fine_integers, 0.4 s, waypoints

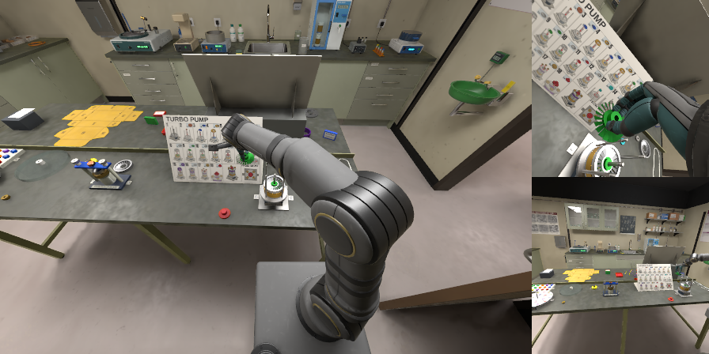R 487 237 254, 5 0 -100, 100 0 5, 18, tips 13 22 105, 18 51 106, 3 53 106. Base. Head 0 50. Camera 16 158 688, 64 0 -77, 0 -100 0
48687,23747,25376,21947,21987,619,1794,1293,2169,10473,1795,5147,10566,302,5298,10567,0,0,0,11,8724

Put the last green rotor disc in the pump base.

48685,23897,25342,21938,21982,606,1577,1297,2321,10452,1813,5174,10548,317,5163,10499,23,-7831,17,120,8715
